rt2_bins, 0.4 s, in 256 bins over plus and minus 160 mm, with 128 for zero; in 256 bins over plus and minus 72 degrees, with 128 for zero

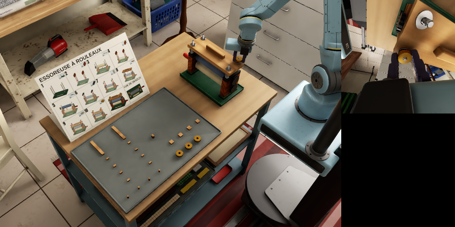R 387 105 208, 0 0 -100, 83 55 0, 26. Base. Camera -169 1056 1168, 45 -43 -78, -69 -72 0

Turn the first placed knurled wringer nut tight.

0 127 137 128 128 127 43 255 128 128 128
